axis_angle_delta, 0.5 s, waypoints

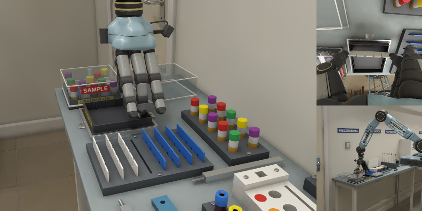R 685 186 62, -1 -6 -100, -4 -100 6, 118, tips 0 -72 176, 30 106 171, 0 69 178, -30 106 171. Camera 439 -536 370, 36 84 -41, 92 -39 1

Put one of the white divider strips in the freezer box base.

position: 0.0 -0.3 -0.9; rotation: 1.00 -0.07 0.02 3.2; gripper: 10.3; thumb: 0.0 0.4 0.1; index: 0.0 0.5 -0.3; middle: 0.0 -0.8 0.1; ring: 0.0 0.5 -0.3
